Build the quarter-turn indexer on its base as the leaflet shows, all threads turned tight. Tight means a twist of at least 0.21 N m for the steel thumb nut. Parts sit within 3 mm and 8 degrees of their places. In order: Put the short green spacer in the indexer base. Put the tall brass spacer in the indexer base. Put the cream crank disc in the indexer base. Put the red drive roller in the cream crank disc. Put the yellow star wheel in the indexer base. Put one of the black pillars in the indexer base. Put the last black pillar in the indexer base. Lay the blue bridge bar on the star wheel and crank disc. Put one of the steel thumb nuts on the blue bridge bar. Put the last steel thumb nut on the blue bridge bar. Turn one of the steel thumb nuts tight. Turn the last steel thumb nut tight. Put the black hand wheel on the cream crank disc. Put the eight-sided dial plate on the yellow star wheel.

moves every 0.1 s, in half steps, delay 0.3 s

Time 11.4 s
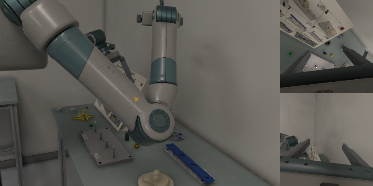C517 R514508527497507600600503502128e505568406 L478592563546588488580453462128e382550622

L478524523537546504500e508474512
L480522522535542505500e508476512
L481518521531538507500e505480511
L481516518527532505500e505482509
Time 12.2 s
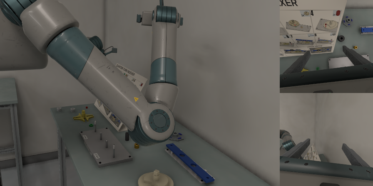C517 R514508527497507600600503502128e505568406 L471601571540591506544487411128e384541627

L493504507510512502500e504492502
hold
L497500500503504500500
hold
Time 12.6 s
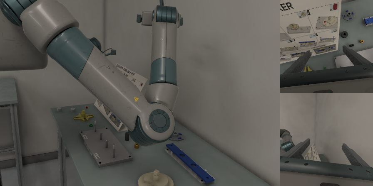C517 R514508527497507600600503502128e505568406 L469603574539591511532497405128e384539628

hold
hold
L497498497
hold
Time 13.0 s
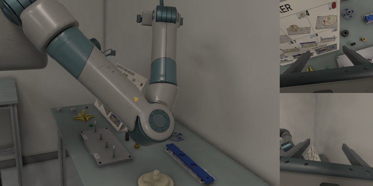C517 R514508527497507600600503502128e505568406 L469604574539591512529500404128e384538628

L496496496
L496496496
hold
L497498497
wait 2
